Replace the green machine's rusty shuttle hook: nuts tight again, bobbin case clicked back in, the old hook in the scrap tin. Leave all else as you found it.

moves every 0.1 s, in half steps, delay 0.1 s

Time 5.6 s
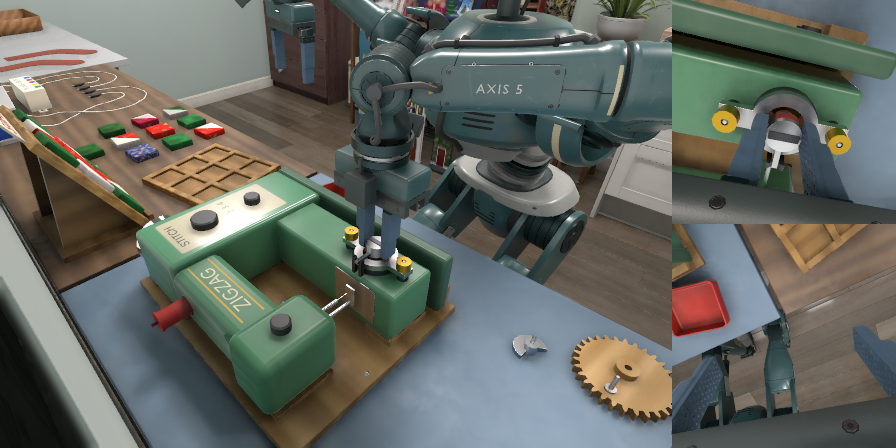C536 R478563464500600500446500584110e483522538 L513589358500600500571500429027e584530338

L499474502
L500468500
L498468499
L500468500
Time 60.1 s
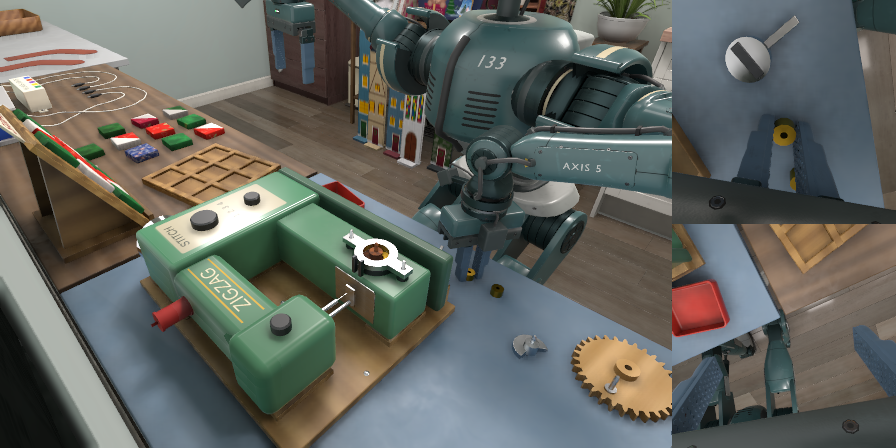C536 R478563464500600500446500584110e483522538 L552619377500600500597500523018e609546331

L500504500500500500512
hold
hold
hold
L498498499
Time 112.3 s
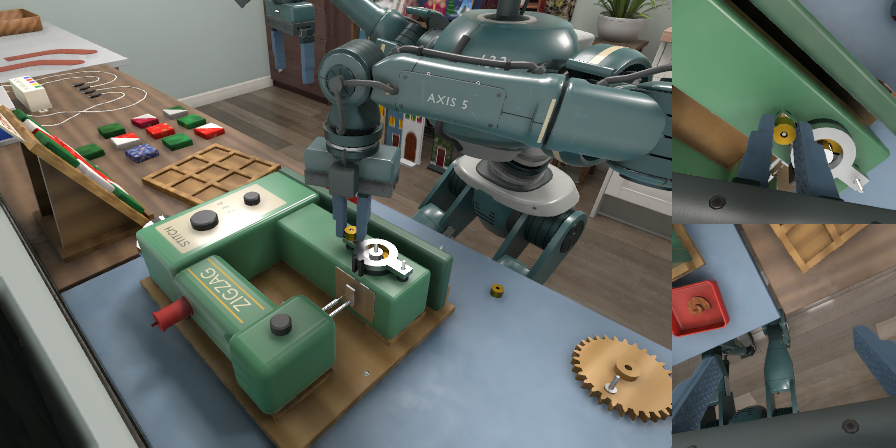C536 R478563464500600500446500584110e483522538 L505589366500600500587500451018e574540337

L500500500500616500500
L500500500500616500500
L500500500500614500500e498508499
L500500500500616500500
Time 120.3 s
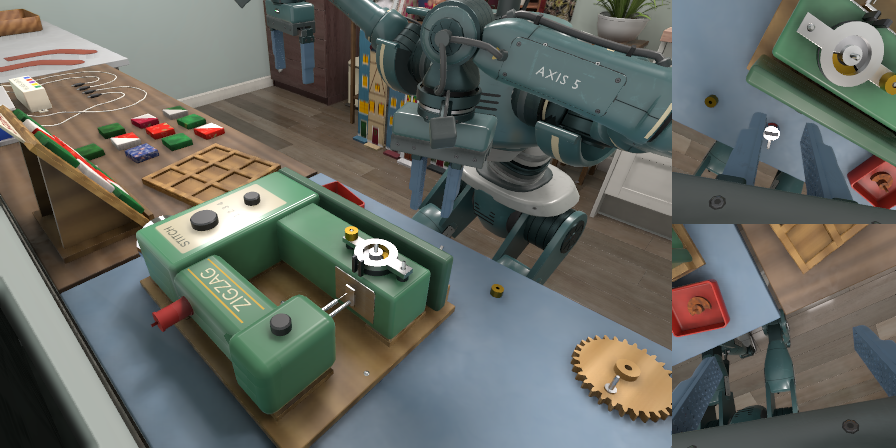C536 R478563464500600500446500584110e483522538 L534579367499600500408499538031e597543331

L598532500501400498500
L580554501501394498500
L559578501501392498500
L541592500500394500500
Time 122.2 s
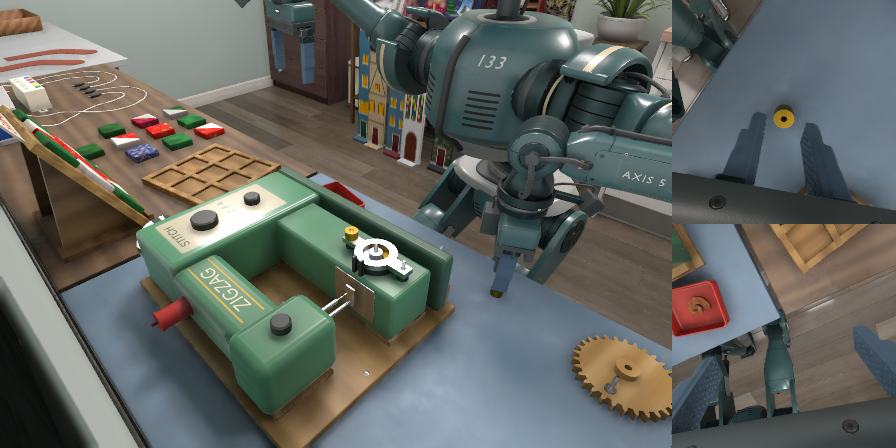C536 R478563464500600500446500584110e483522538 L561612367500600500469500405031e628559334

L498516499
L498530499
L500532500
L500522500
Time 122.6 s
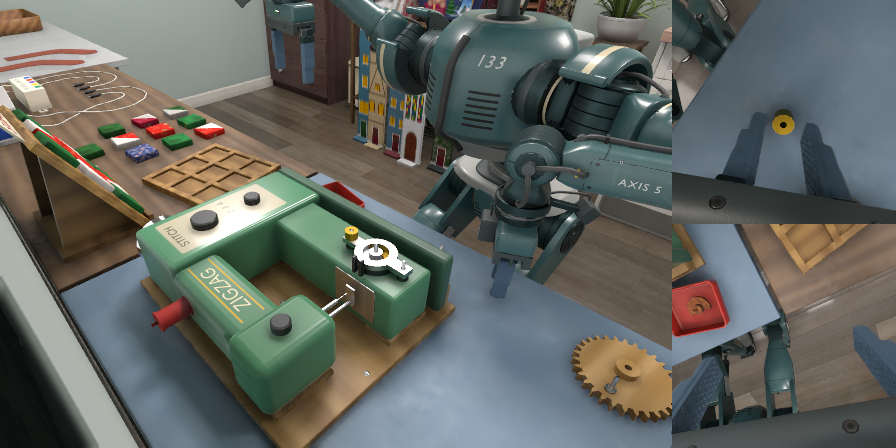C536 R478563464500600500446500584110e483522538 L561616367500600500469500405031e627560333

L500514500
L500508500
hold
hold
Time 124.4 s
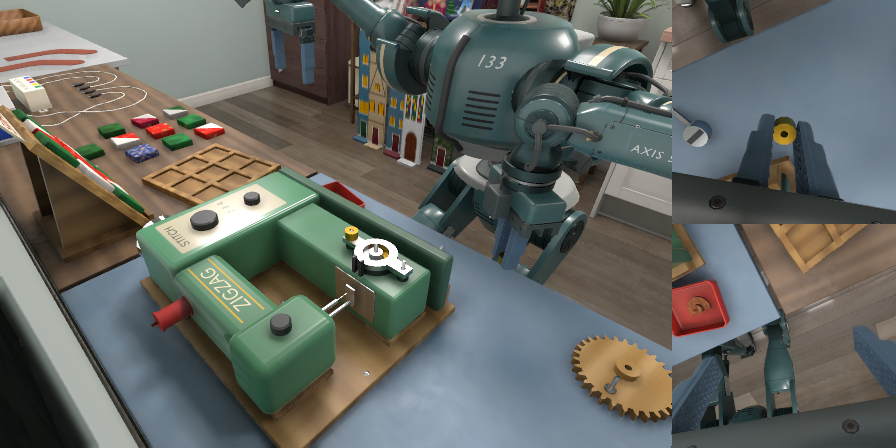C536 R478563464500600500446500584110e483522538 L560600367500600500525500403018e627556333

L475424491502398501500e465468497
L465434485500398500500
L455444482500400500500
L438460475500400500500
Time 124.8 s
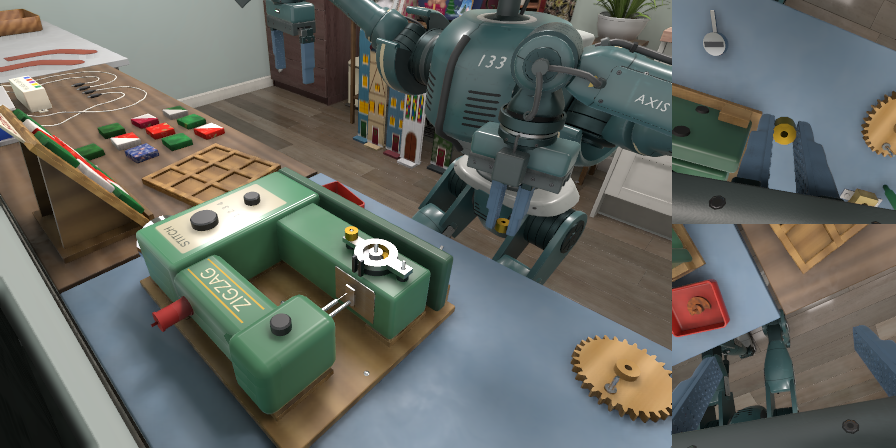C536 R478563464500600500446500584110e483522538 L553583364500600500588500453018e617547332

L426476468500400500500
L413490463500398500500e436472499
L408498460499400502500e434470504
L409502461499406502500
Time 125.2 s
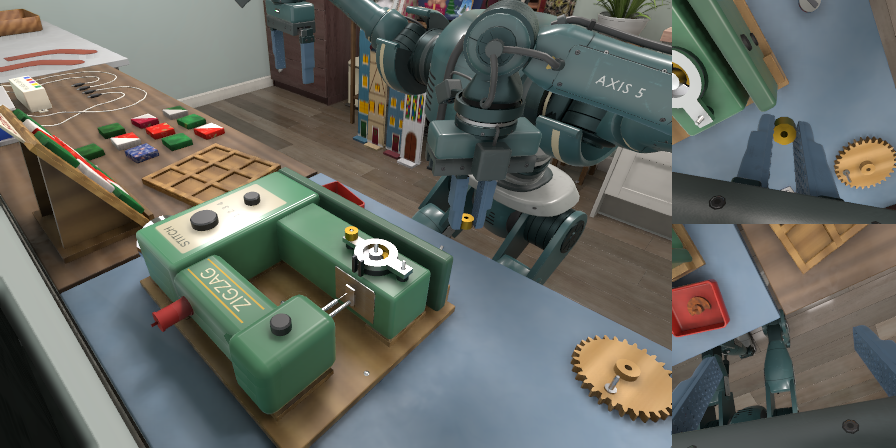C536 R478563464500600500446500584110e483522538 L536579356501600501597499523018e604541332

L416502465498414503500
L435502473499434502500
L457502483499454502500
L478502490499476502500
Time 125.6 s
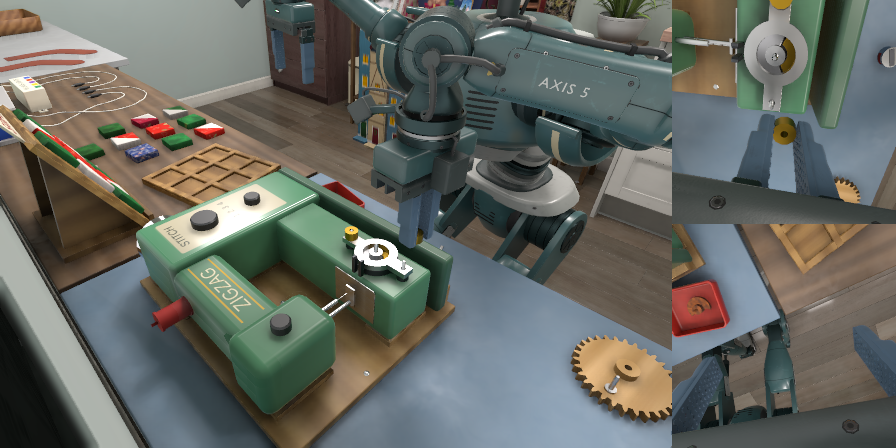C536 R478563464500600500446500584110e483522538 L522579350500600501574499567018e593539333

L493500496
hold
hold
L500512500
L500526500
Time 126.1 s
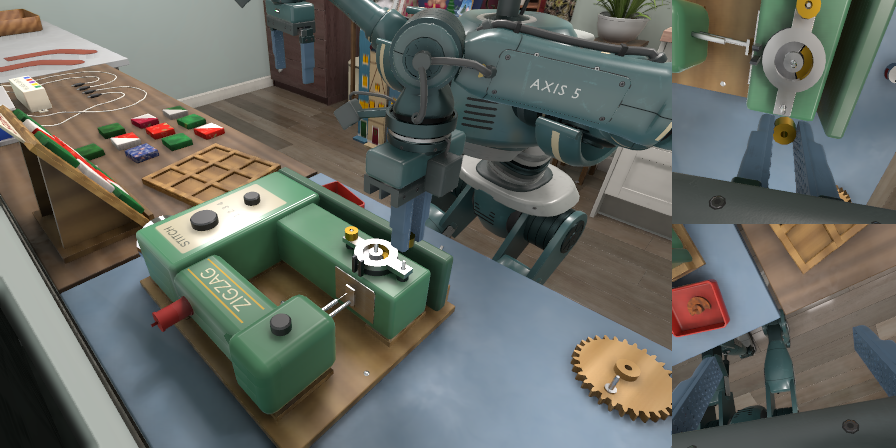C536 R478563464500600500446500584110e483522538 L521580350500600500572500569018e593539333

L500532500
L500528500
L498522499
L500518500
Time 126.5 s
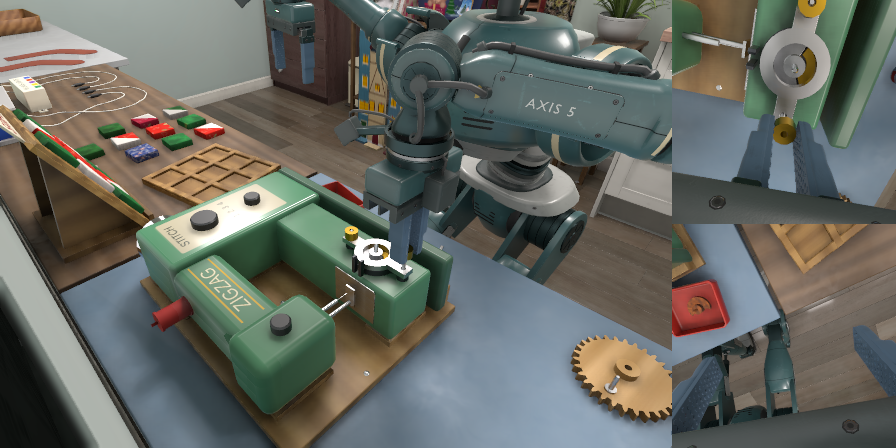C536 R478563464500600500446500584110e483522538 L521586350500600500572500569018e593541332

L500516500
L500514500
L500510500
hold
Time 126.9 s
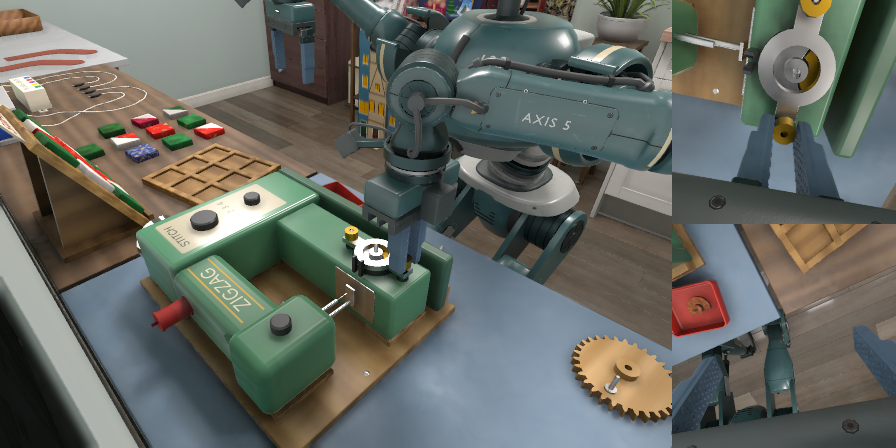C536 R478563464500600500446500584110e483522538 L521589350500600500572500569018e593543332

hold
L499500502500546500500e499494502
L499500502500592500500
L499500502500614500500
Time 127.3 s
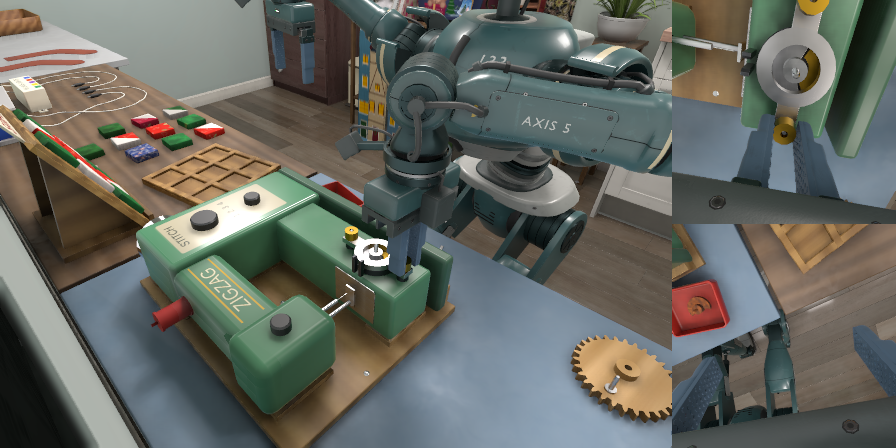C536 R478563464500600500446500584110e483522538 L521589350500600500585500553018e593542332

L501500503500616500500
L501500503498616499500e498506499
L502500501498616499500
L502500501500618500500
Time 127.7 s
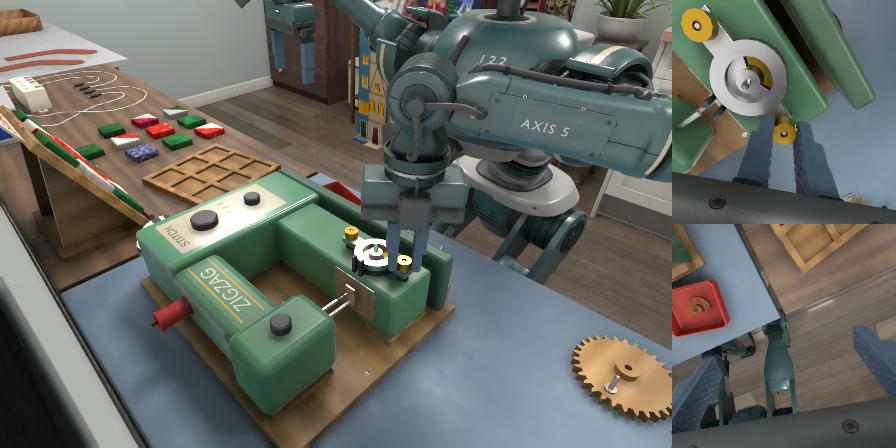C536 R478563464500600500446500584110e483522538 L521589350500600500596500474018e593544331

L502500501500618500500
L502500501498616499500e498504499
L502500501498616499500
L502500501498618499500
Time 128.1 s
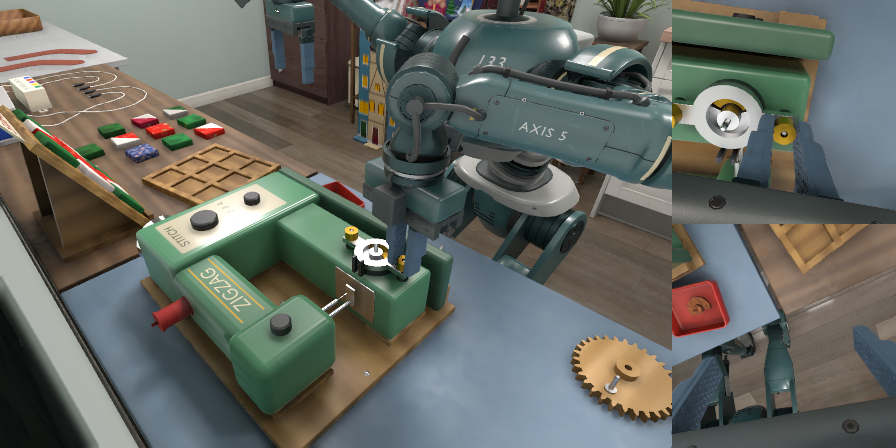C536 R478563464500600500446500584110e483522538 L521589350500600500545501411018e592546331

L502500501498618499500e498506499
L502500501498616499500
L503500499498616499500
L503500499498618499500e500502500
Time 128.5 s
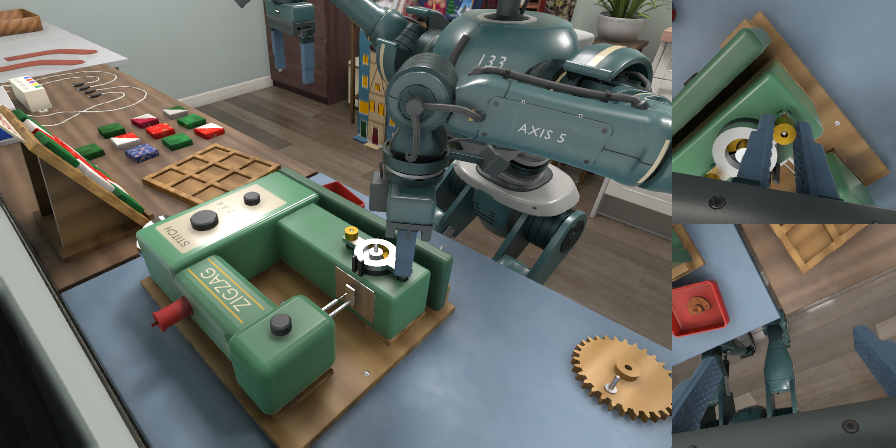C536 R478563464500600500446500584110e483522538 L521589350500600501465501406018e592548331

L503500499498618499500
L503500499498616499500
L503500499497616501500
L503500499497616501500
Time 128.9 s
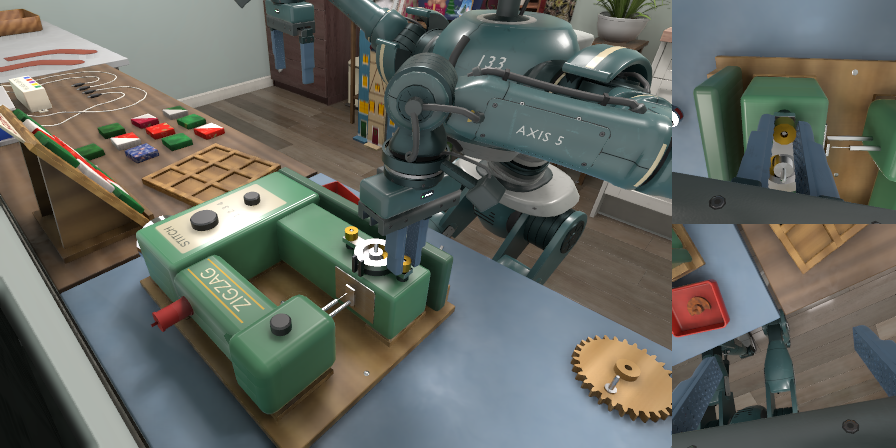C536 R478563464500600500446500584110e483522538 L521589350500600501407500464018e592549331

L501500498500616500500e500500500
L501500498500616500500
L501500498499616502500
L501500498500616500500
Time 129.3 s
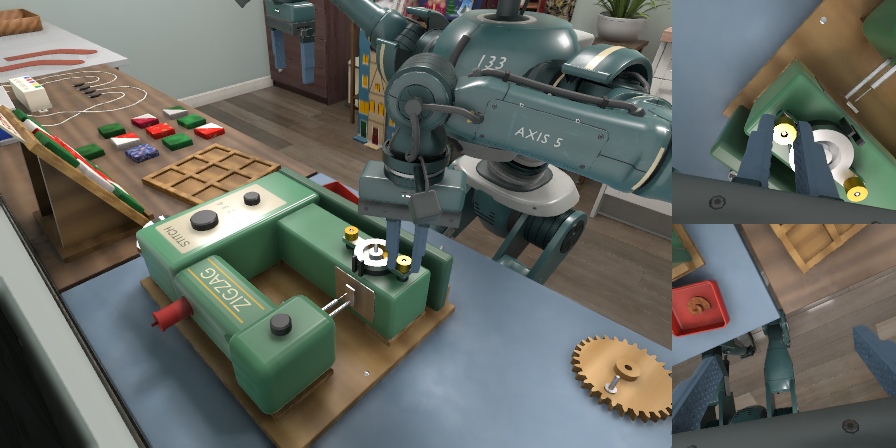C536 R478563464500600500446500584110e483522538 L521589350500600500410500544018e591550331

L501500498500616500500
L501500498500616500500e500500500
L501500498500608500500
L500500500500570500500
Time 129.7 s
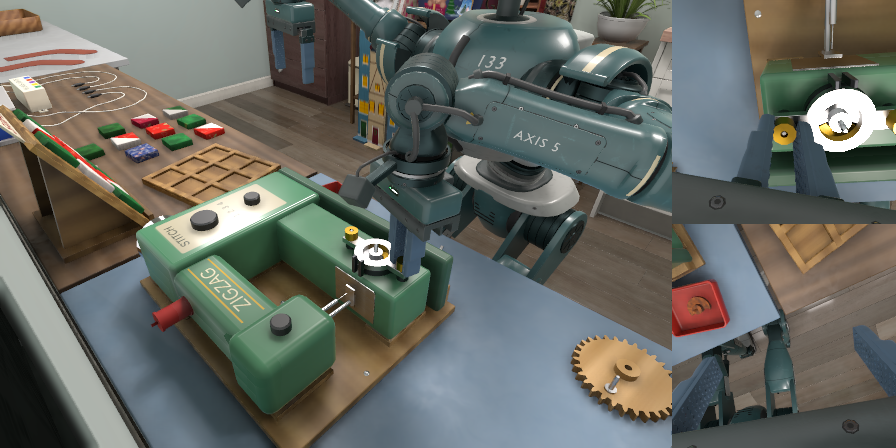C536 R478563464500600500446500584110e483522538 L521589350500600500463500593018e591551330

hold
L500498500500504500500
hold
L500500500500492500510
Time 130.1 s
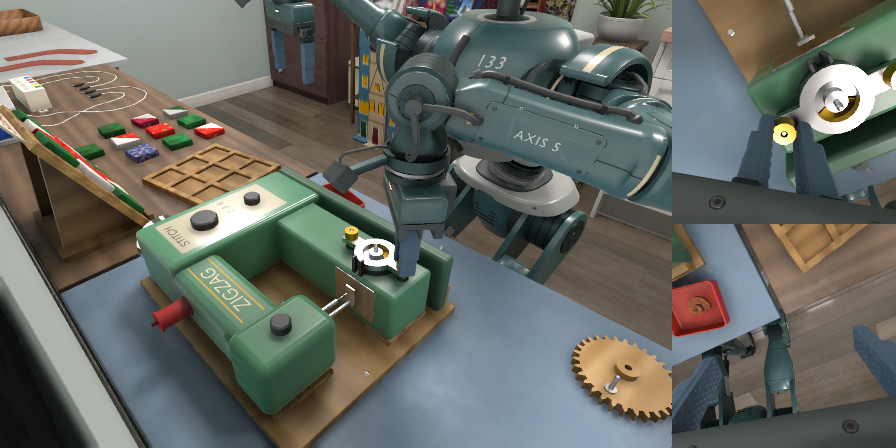C536 R478563464500600500446500584110e483522538 L521589350500600500493500600018e591551330

L500500500500454500500
L500500500500412500500
L500500500500390500500e504492500
L500500500500386500500
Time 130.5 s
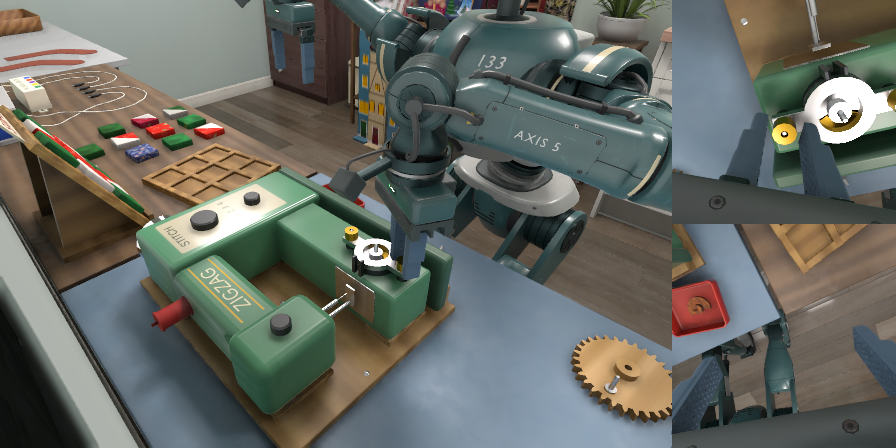C536 R478563464500600500446500584110e483522538 L521589350500600500453500588028e591551330

L500500500500384500500
L500500500500384500500
L500500500500384500500e502492501
L500500500500384500500
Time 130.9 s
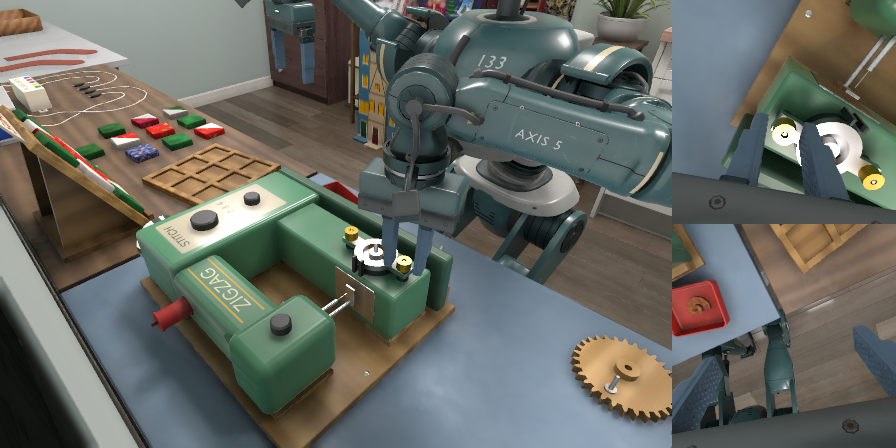C536 R478563464500600500446500584110e483522538 L521589350500600500403500525028e591550331

L500500500500384500500
L500500500500384500500e502492501
L500500500500386500500
L500498500500384500500
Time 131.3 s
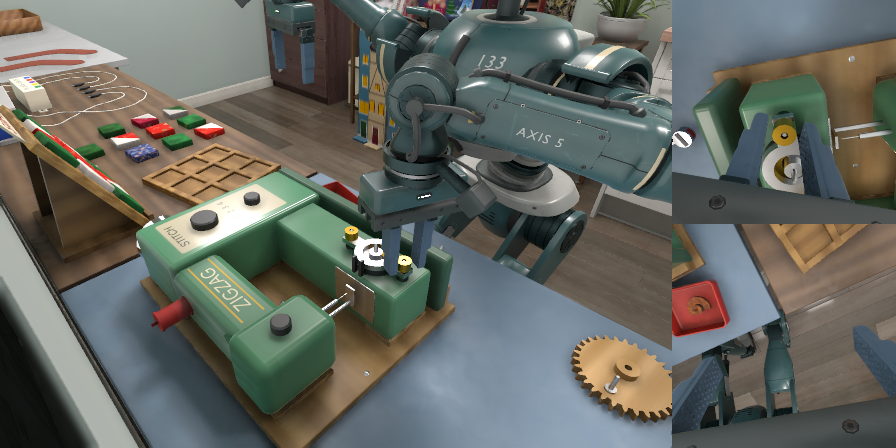C536 R478563464500600500446500584110e483522538 L521589350500600500416500445028e592548331

L500500500500384500500e503488502
L500500500500384500500
L500500500500386500500
L500500500500384500500
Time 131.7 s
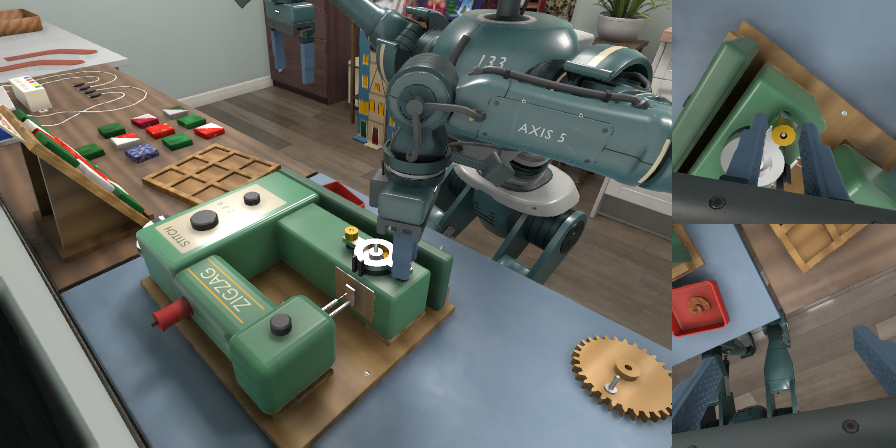C536 R478563464500600500446500584110e483522538 L521589350500600500484500401028e592547331

L500500500500384500500
L500500500500384500500e503488502
L500500500500384500500
L500500500500384500500
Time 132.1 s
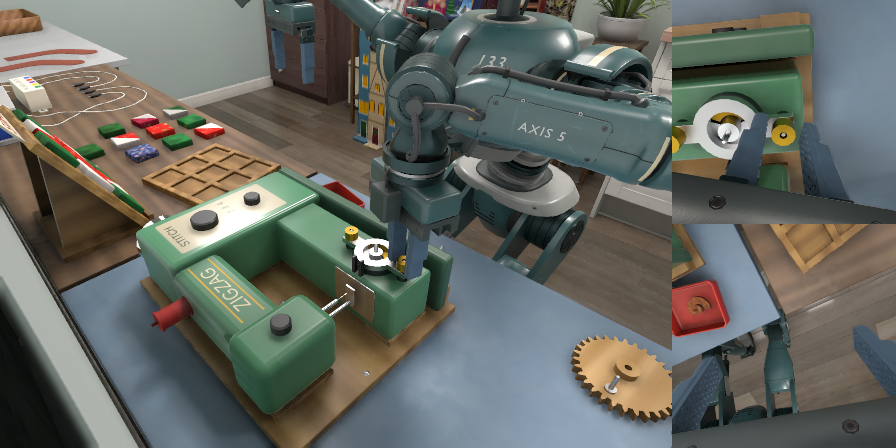C536 R478563464500600500446500584110e483522538 L521589350500600500562500422028e592545331

L500500500500384500500
L500500500499384502500e503490502
L500500500499384502500
L500500500500400500472
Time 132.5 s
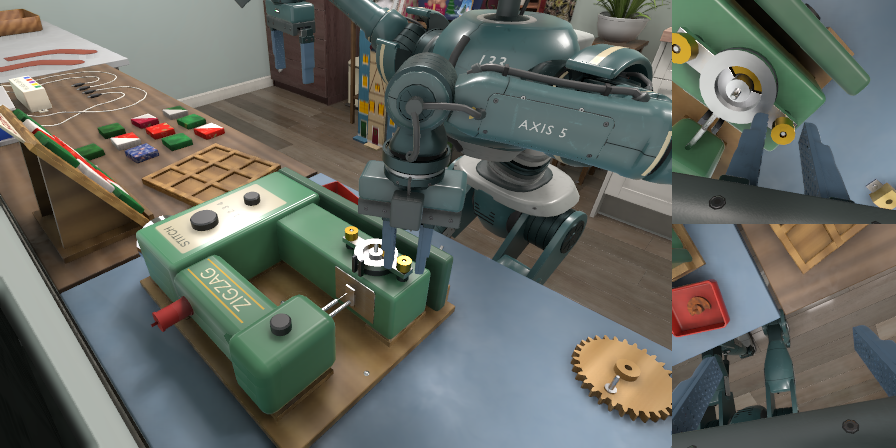C536 R478563464500600500446500584110e483522538 L521589350500600500600500494028e593543332

L500500500500476500500
L500500500500562500500e500500500
L502500501500606500500
L502500501500616500500
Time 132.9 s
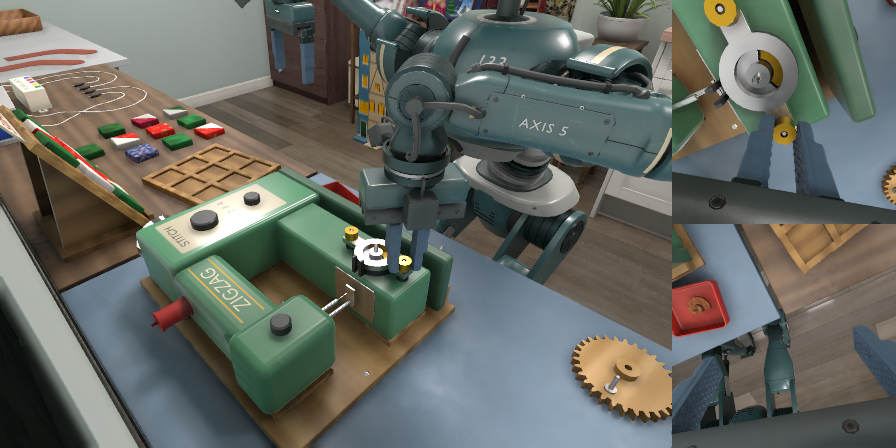C536 R478563464500600500446500584110e483522538 L521589350500600500600500493018e593544332

L502500501501616498500
L502500501501618498500e498506499
L502500501501616498500
L502500501501616498500
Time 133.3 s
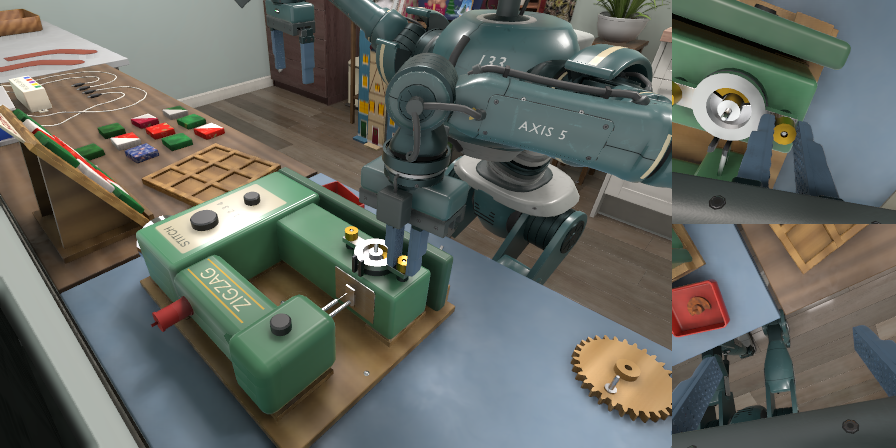C536 R478563464500600500446500584110e483522538 L521589350500600500570500428017e592545331

L502500501501616498500e498504499
L502500501499616497500
L503500499498616499500
L503500499498614499500
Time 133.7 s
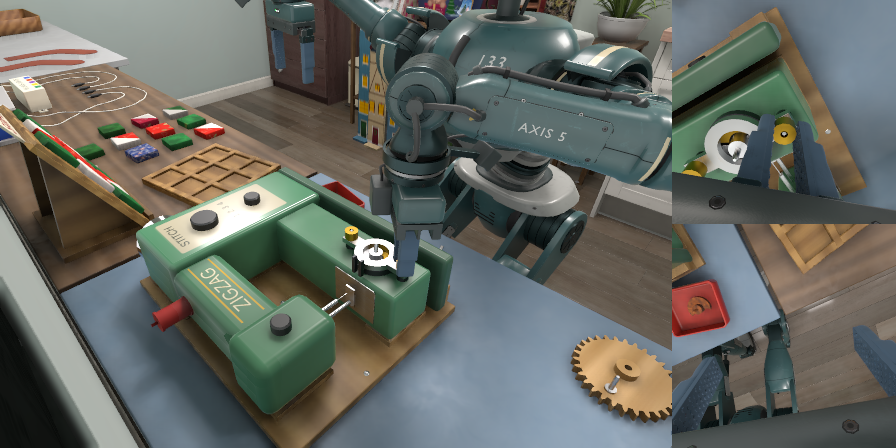C536 R478563464500600500446500584110e483522538 L521589350499600500484500401017e592547331

L503500499498616499500e498506499
L503500499498616499500
L503500499498616499500
L503500499498614499500e500502500
